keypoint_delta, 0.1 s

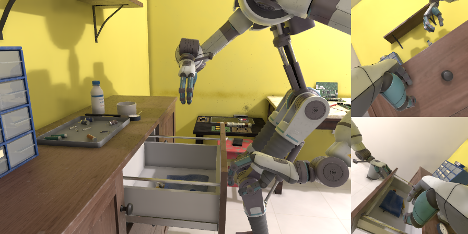R 52 209 1061, -2 99 -14, -22 -14 -96, 35, tips 21 30 153, 30 86 155, 6 86 155. L 187 408 723, -71 70 11, 69 72 -12, 32, tips 21 -30 153, 30 -86 155, 6 -80 152. Camera 520, 0 26 97, 100 1 0

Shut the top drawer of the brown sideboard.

R499500500501502505499500496t500500500i500501500m500500500 L473501504505504501498498502t500500500i500500500m500493503
